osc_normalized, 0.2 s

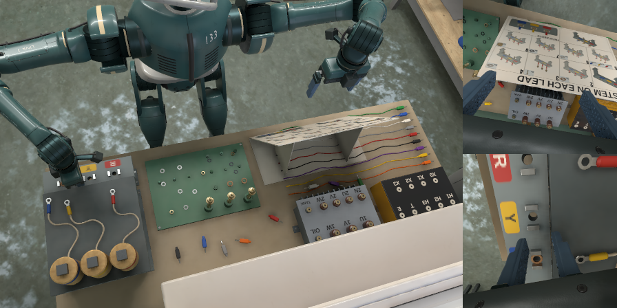R 343 -380 926, 0 0 -100, 99 17 0, 31. L 330 349 1182, 0 0 -100, 0 100 0, 110. Base. Camera 763 -142 1987, -35 20 -92, 25 96 11

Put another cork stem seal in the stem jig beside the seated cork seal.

[0.049, 0.292, 0.017, 0.001, 0.010, 0.232, 0.43, 0.000, 0.000, 0.000, 0.000, 0.000, 0.000, -1.00, 0.000, 0.000, 0.000]
